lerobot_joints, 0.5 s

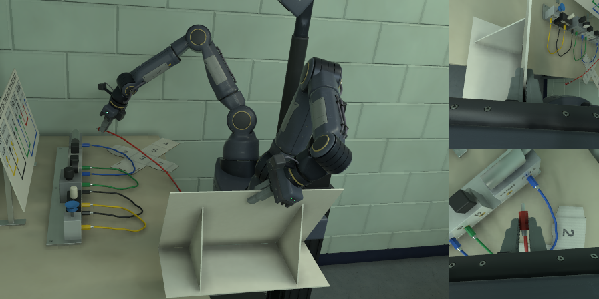R joints 16 29 2 94 130 -34 51, 555 -401 996, 37 -24 -90, -55 -84 0, 13. L joints 34 -7 -39 91 31 93 111, 241 488 1202, 56 -43 -71, -3 -87 50, 3. Torso joints 564. Base. Camera 612 1435 1788, -26 -87 -42, -96 24 10
{"right_j1.pos": 16.4, "right_j2.pos": 28.8, "right_j3.pos": 1.9, "right_j4.pos": 94.1, "right_j5.pos": 129.8, "right_j6.pos": -34.3, "right_j7.pos": 51.0, "right_grip.pos": 12, "left_j1.pos": 33.7, "left_j2.pos": -7.3, "left_j3.pos": -39.2, "left_j4.pos": 90.8, "left_j5.pos": 31.0, "left_j6.pos": 93.2, "left_j7.pos": 111.0, "left_grip.pos": 3, "t1.pos": 564.5, "forward.pos": 0.0, "left.pos": 0.0, "turn_left.pos": 0.0}

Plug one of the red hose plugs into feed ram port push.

{"right_j1.pos": 42.0, "right_j2.pos": 39.3, "right_j3.pos": 19.4, "right_j4.pos": 94.8, "right_j5.pos": 130.6, "right_j6.pos": -17.3, "right_j7.pos": 9.2, "right_grip.pos": 0, "left_j1.pos": 33.7, "left_j2.pos": -7.1, "left_j3.pos": -39.3, "left_j4.pos": 90.7, "left_j5.pos": 31.1, "left_j6.pos": 93.4, "left_j7.pos": 111.1, "left_grip.pos": 0, "t1.pos": 564.7, "forward.pos": 0.0, "left.pos": 0.0, "turn_left.pos": 0.0}
